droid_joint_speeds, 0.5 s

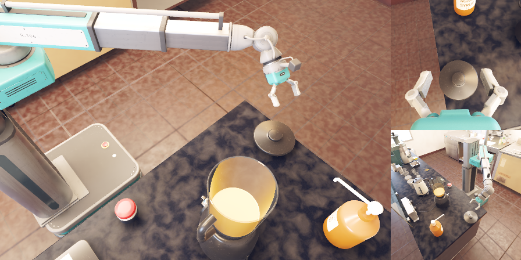R joints 47 182 164 -44 -63 -116, 587 -752 212, -13 -75 -64, -99 17 0, 70. Torso joints 718. Camera -2 -988 890, 38 42 -83, 74 -67 0

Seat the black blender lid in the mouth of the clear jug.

[0.00, 0.000, 0.000, 0.00, 0.00, 0.00, 0.00, -0.100]
